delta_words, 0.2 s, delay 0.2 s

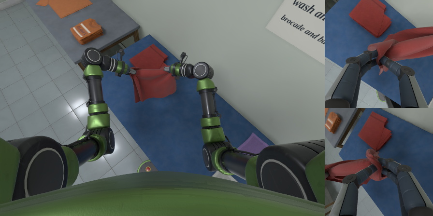R 47 693 524, -26 81 53, 94 33 -4, 0, tips 0 -9 144, 12 6 147, -12 7 146. L -175 693 522, 24 87 43, 94 -11 -32, 0, tips 0 8 144, 12 -6 146, -12 -7 147. Base. Head 0 66. Camera 1821, 0 91 40, 100 0 0

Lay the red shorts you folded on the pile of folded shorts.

R away 1 tipaway 0t500526485i500477487m500480489 L away 1 tipaway 0t500474484i500521488m500524487 B513534475 E499500
